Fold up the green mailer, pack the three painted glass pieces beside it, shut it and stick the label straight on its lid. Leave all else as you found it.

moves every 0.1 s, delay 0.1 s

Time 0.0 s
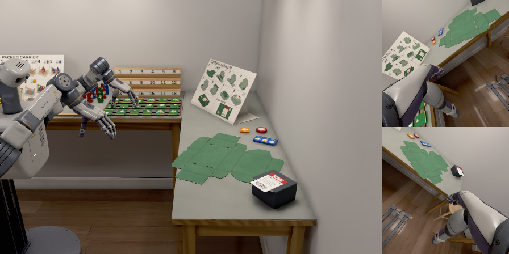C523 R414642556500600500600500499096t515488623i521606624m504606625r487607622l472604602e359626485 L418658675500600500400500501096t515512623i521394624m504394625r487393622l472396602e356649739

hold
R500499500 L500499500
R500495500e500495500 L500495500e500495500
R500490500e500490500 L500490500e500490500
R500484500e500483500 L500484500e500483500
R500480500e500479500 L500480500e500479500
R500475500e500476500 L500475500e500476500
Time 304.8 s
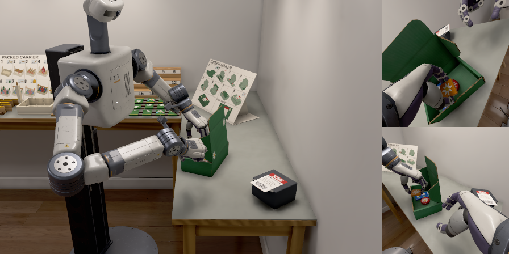C523 R499662550489582556591486539043t515518624i524576625m507576625r490540567l478539559e413632469 L505673597499600499415500552040t515482624i524427625m506427625r490457556l478458551e481665681

L494500482501496500500
hold
L500501501500500500500
hold
hold
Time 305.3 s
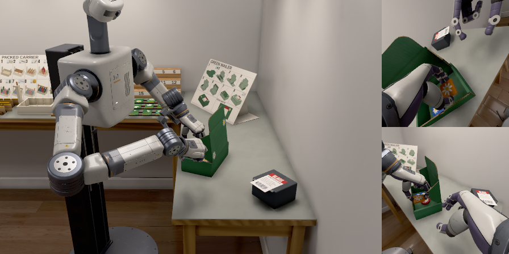C523 R499662550489582556591486539043t515518624i524576625m507576625r490540567l478539559e413632469 L503673590500600500412500547040t515482624i524427625m506427625r490457556l478458551e482667674

L507507497
L513515496
L516523495
L514525495
L511527495
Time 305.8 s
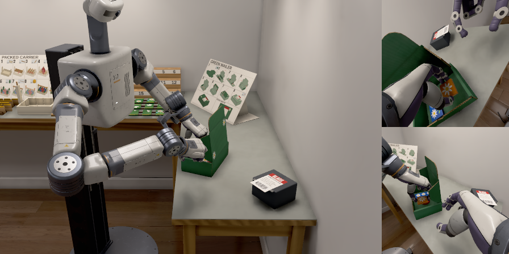C523 R499662550489582556591486539043t515518624i524576625m507576625r490540567l478539559e413632469 L507679589500600500412499548040t515482624i524427625m506427625r490457556l478458551e481667675

L509527496
L506526497
L503524499
L501519500
L500515500t501481496i498510498m500509498e496500505
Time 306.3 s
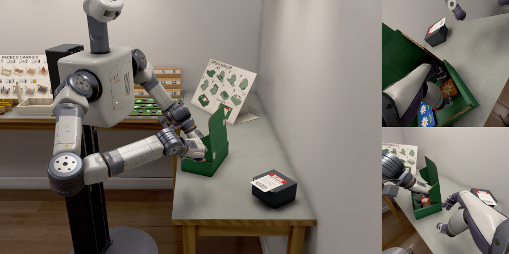C523 R499662550489582556591486539043t515518624i524576625m507576625r490540567l478539559e413632469 L510691587499600500412500548040t515482624i524427625m506427625r490457556l478458551e477668678

L500509500t500494499i499503499m500503499
Lt500501500i500499500m500499500
Lt500503500i501497500m500497500
Lt500504500i501495500m500495500
Lt500506500i500491500m500492500r500502503l501502503
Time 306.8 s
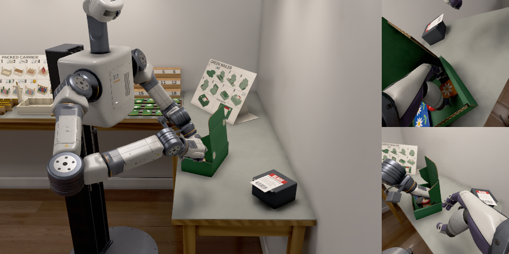C523 R499662550489582556591486539043t515518624i524576625m507576625r490540567l478539559e413632469 L510694587500600500412500548044t515485624i524425625m506425625r490457556l478458551e477668679

Li499491500m500492500l500501503
Lt500502500i499493500m500493500r500502507l500501504
Lt500499500i499496500r500500504l500501502
Li500499500r500500503l501502504
Lt500497500r500501504l501501504
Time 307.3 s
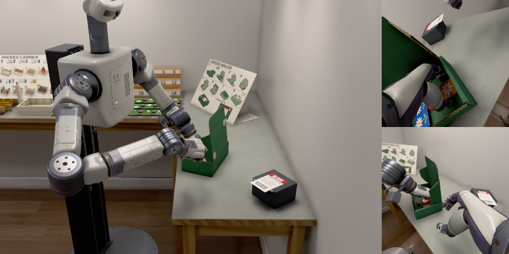C523 R499662550489582556591486539043t515518624i524576625m507576625r490540567l478539559e413632469 L510694587500600500412500548059t515489624i523415625m506417625r490459562l478460555e477668679

Lt501490499i500505500m500504500r500501502l501500502
Lt501482498i500509500m500508499r500500499l500499499
Lt502479496i499512499m500511498r500500497l501500497
L500495500t500508501i500499500m500498501r500500502l500500502
L499487500t499513501m500497501r500500502l500500502
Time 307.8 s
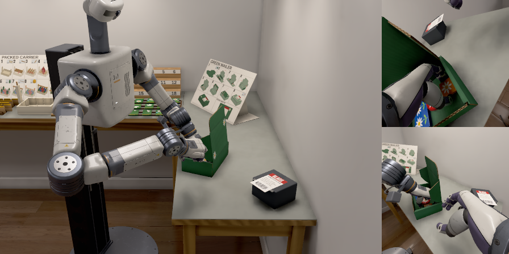C523 R499662550489582556591486539043t515518624i524576625m507576625r490540567l478539559e413632469 L510694587500600500412500548042t516478623i523421625m506421624r490460563l479460556e477668679

L499482500t499514501m500496501r500500502l500500502
L499487500t500505500m500498500r500500501l500500501
Lt500499500
Lm500501500
Lt500497500i500502500m500502500
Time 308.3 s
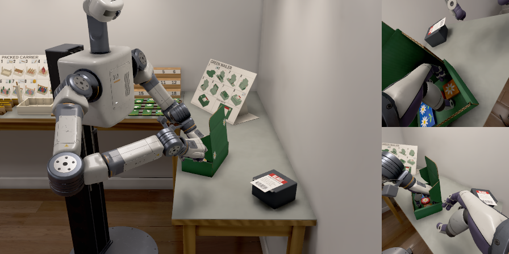C523 R499662550489582556591486539043t515518624i524576625m507576625r490540567l478539559e413632469 L510689587500600500412500548056t515489624i523418625m506417625r490460566l479461560e478668677

L497492502t500495500
L494480504t500499500i500501500
L492470505t500494500i500503500m500503500
L491467506500501500500t500499500i500501500m500501500
L488467511500502500500t500501500m500501500
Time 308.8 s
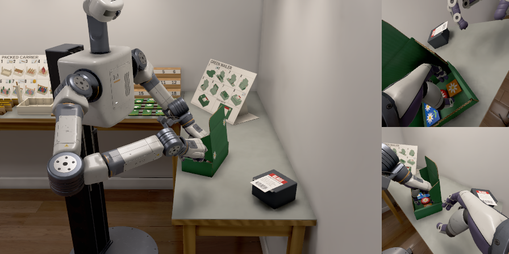C523 R499662550489582556591486539043t515518624i524576625m507576625r490540567l478539559e413632469 L508681588500600500412500548048t515484624i523421625m506420625r490460566l479461560e480667677

L485467517500503500500t500502500
L488475517501503500500
L493487510
L498497503
hold
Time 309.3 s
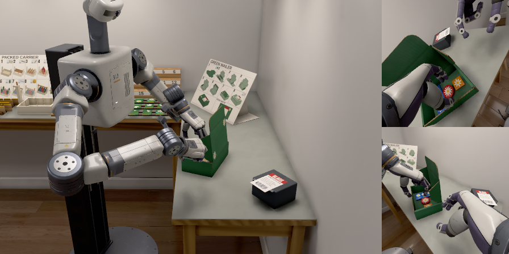C523 R499662550489582556591486539043t515518624i524576625m507576625r490540567l478539559e413632469 L503670594500600500414500551050t515486624i523421625m506421625r490460566l479461560e482665678

hold
B498499503
B490497514
B479494531
B470491543
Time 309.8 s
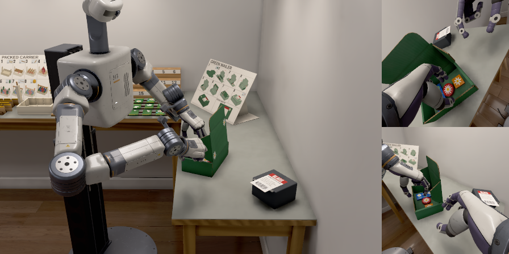C523 R498662554487582556589486542043t515518624i524576625m507576625r490540567l478539559e415632470 L500671598499600501412499547050t515486624i523421625m506421625r490460566l479461560e475665681

B470491544
B478494532
hold
hold
hold
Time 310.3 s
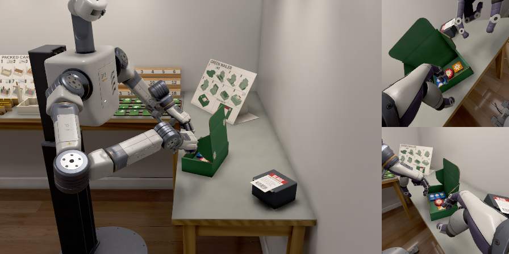C523 R492662563482582554585486550043t515518624i524576625m507576625r490540567l478539559e418632472 L490670607500600500408500539050t515486624i523421625m506421625r490460566l479461560e459665688

hold
hold
hold
hold
hold
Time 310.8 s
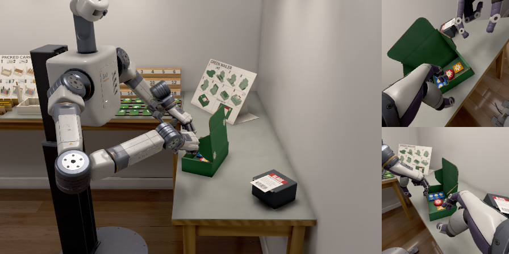C523 R492662563482582554585486550043t515518624i524576625m507576625r490540567l478539559e418632472 L491670607500600500408500539050t515486624i523421625m506421625r490460566l479461560e459665688

L511499515497506503500t500498500i500501500m500501500
L521498530493512506500t501490499i500505500m500505499r500500499l500500499
L529497543490516507500t500495500i500502500m500502500r499500500l501500500
L530496544489516507500t501487498i500507499m500507499r500500498l500500498
L530495543489516507500t499504500i501500500m500500501r500500501l500500501
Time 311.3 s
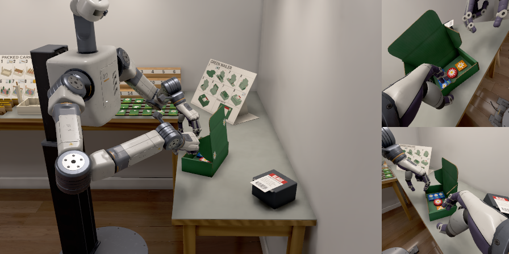C523 R493662563482582554585486550043t515518624i524576625m507576625r490540567l478539559e418632472 L499670620491599491416497555038t516478624i523425625m506425625r490460565l479461559e454656707

L530495541490516508500i500499500m500499500
L530496541490516508500
L530496541489515508500
L531496539489515507500
R502500500 L533495534489516507500
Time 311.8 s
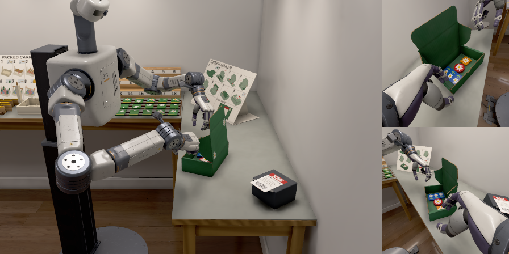C523 R493662563482582554585486550043t515518624i524576625m507576625r490540567l478539559e418632472 L513667638475595480433498574044t515483624i523424625m506424625r490460566l478461560e451644720

R514500496500502501500 L538495523490516507500
R528501493500505502500 L543495512490516508500
R538502492499507503500 L549495498490516507500
R540502493499507503500 L553494486491515507500
R539501496499506502500 L550494476492514506500
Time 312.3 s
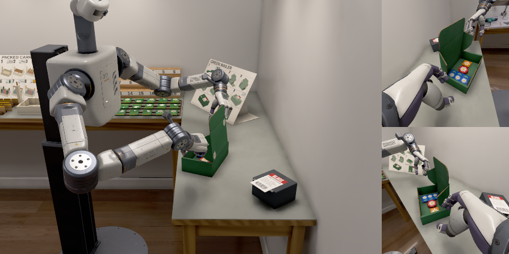C523 R503662561483582555589488545043t515518624i524576625m507576625r490540567l478539559e422633474 L530665643460587473452505588044t515483624i523424625m506424625r490460566l478461560e464644710

R535501500500506502500 L543494471493512506500
R527500510 L525495467495509504500
R519500520 L508497465
R513499528 L494500465
R510500528 L489500468500500500500
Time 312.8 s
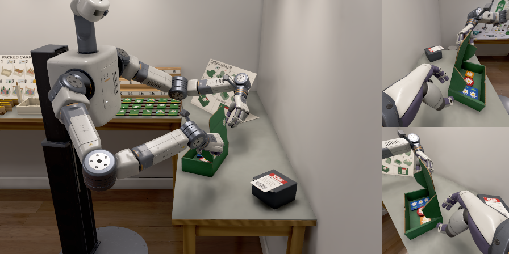C523 R517662566484582556591491540043t515518624i524576625m507576625r490540567l478539559e435636482 L543662627449582473465510593044t515483624i523424625m506424625r490460566l478461560e485640686

R507500519 L490500478
hold
R501500501
hold
hold
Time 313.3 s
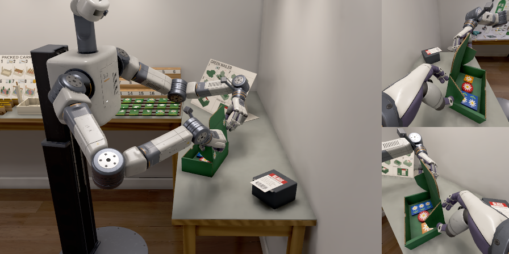C523 R519662571485582555591490539043t515518624i524576625m507576625r490540567l478539559e439637485 L540662621449582473465510593044t515483624i523424625m506424625r490460566l478461560e484642685

hold
hold
hold
L501500501
hold
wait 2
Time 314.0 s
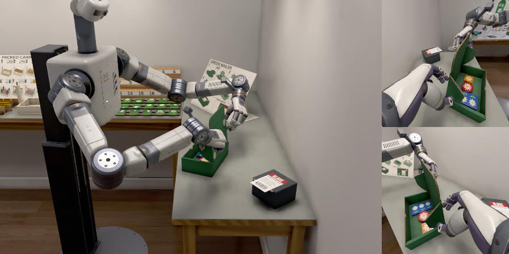C523 R519662571485582555591490539043t515518624i524576625m507576625r490540567l478539559e439637485 L540662621449582473465510593044t515483624i523424625m506424625r490460566l478461560e484642685

R500501505 L496500496
R500501511 L492501492
R500501516e507499505 L489501489
R501500516500500499500 L489501490499500499500
R501501514 L491500491
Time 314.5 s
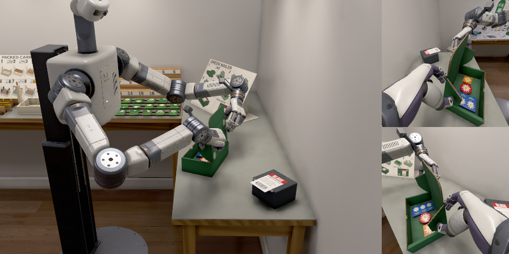C523 R519663575485582555591490539044t515517624i524576625m507576625r490540567l478539559e441637486 L537663618449582473465510593045t514484624i523424625m506424625r490460566l478461560e482644685

R500501511500500497500 L492501493498500498500t501499500
R496502509501500494500 L491502497495501497500t501498500
R491503508502499490500 L489504501491501494500
R488505506503498488500 L487506504489502493500t502497500
R487507505503497486500 L487507505488503492500t501494500i500502500m500502500r500500499l501500499
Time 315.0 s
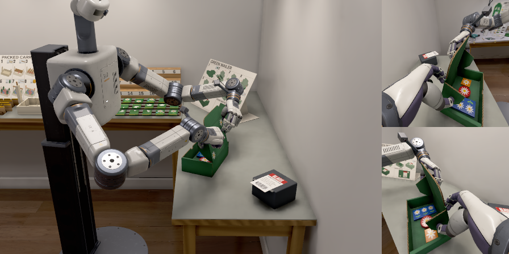C523 R517664579492582557590482540045t515516624i524576625m507576625r490540567l478539559e440638487 L533664617454582467467519593046t515484624i523424625m506424625r490460566l478461560e479647687

R487508505503496486500t500502500 L488508506488504493500t501492500i500503500m500503500r500500497l501500498
R488509504503496486500 L489509506487504493500l500500497
R488509504503495486500 L489510505488505493500t499494499i500505499m500503499r500500497
R489511504503495486500 L489511505488506493500m500503499r500500497l500500498
R490512504503494487500t500502500 L490512504489507493500i500505500r500500497l501499498
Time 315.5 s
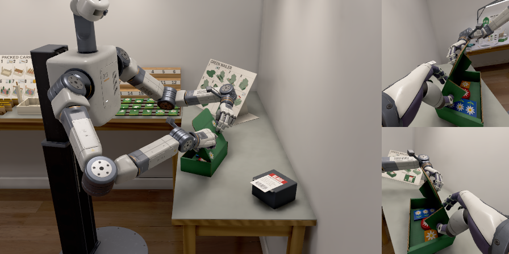C523 R512667581506580560581460544045t515517624i524577625m507576625r490540567l478539559e432643485 L528667619461579454476540589038t515479624i523424625m506427624r490460563l478461557e471654690

R490513504502493487500i499498500 L491512504489507493500t499498500m500500501l501499498
R492513503502492487500 L492512504490507493500t499499500i500503500r500499499
R493512503502493488500t501502500 L493512504490507493500t499500500m500499501
R496508502502495492500 L496509503493505495500m500499500r500499501l500500501
R498504501i500498500 Ll500501501
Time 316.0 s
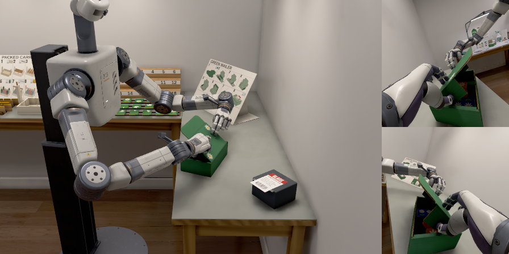C523 R508672583516575564565443550044t515518624i523577625m507576625r490540567l478539559e425649485 L525672621464575444492558581038t514480624i523425625m506428625r490459561l479460555e466659689

Lt500501500r500500502l500501502
Li500502500
Ri501498500 Lm500499500r500500502
Ll500500501
Rt500501501
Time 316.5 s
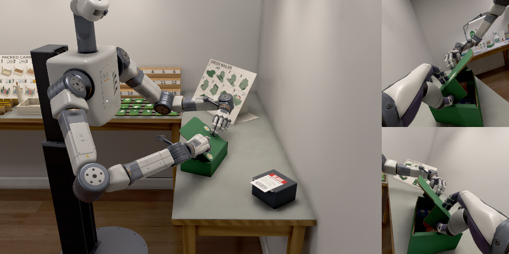C523 R508673583516575565564442551044t515518624i524577626m507576625r490540567l478539559e424649486 L525673621464574444493558581041t514481624i524425626m506426625r490459564l478461557e466659688

Ri500497500 L502498502
L507494506
L511486508r500501501
Rt500500499 L511474507t501499500l501500501
Ri500498499 L509464504t501501500i500497500m500497500r500500502l500500502
L506457501
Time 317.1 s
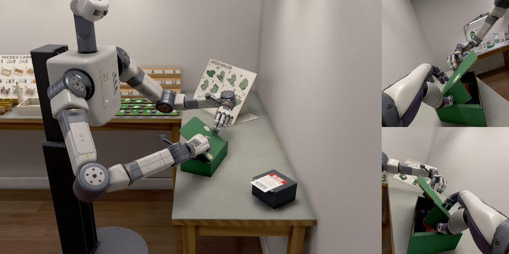C523 R509673583516575565564442551044t515518625i524576626m507576625r490540567l478539559e425649486 L528668623464574444492558581040t514481624i523426625m506426625r490460564l479461558e469657689

L503459497502496500500t500512500i500488500m500488500l500500501
L498464492505489499500t500523500i500478500m500478500
L493473488507483498500t500527499i500476500m500472500e487500521
Ri499497500 L490481486507481497500t500520498
L490488485507480497500i500491498
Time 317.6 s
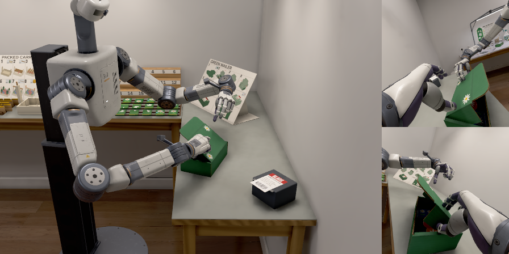C523 R508673583516575565564442551044t515517624i524577625m507576625r490540567l478539559e425649486 L528650620474579444482552583092t515507624i524400626m506399626r490459566l479461560e468654695

L490492484508480497500
Rt501501500 L491493485508479498500
L490493485508480498500
L490493485508480497500
L490493484508480497500
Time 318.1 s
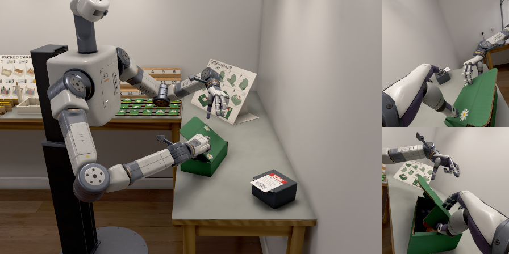C523 R508673583516575565564442551044t515517624i523577625m507576625r490540567l478539559e425649486 L525646613494587450457543579096t515512623i523397625m506394625r490459566l479461560e462654702

Ri500496500 L490493483508480497500
L490493484508480497500
Ri501496500 L491493484508480497500
Rt500502500 L491493484508479497500
L491493483508479497500
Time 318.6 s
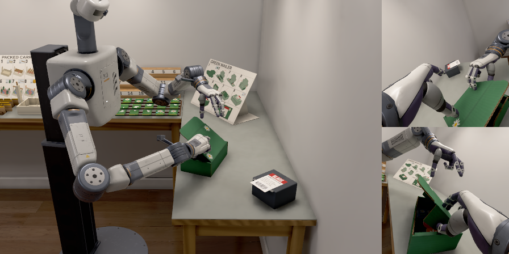C523 R508673583516575565564442551044t515517624i524576626m507576625r490540567l478539559e425649486 L521643606513592463435536567096t515512623i523397625m506394625r490459566l479461560e465654699

L491493483509479498500
L492493484509480498500
Ri500496499 L492493484509480497500
L493494487507483497500
Ri499496499
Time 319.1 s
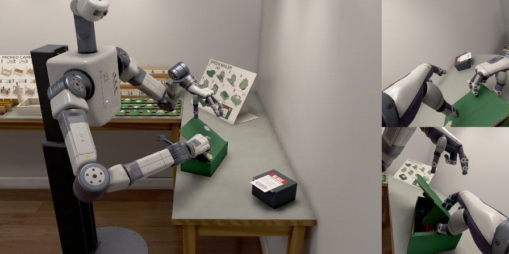C523 R509673583516575565564442551044t515517624i524576625m507576625r490540567l478539559e425649486 L517641600526595482418531547096t515512623i523397625m506394625r490459566l479461560e475655682

hold
hold
hold
hold
L500500499
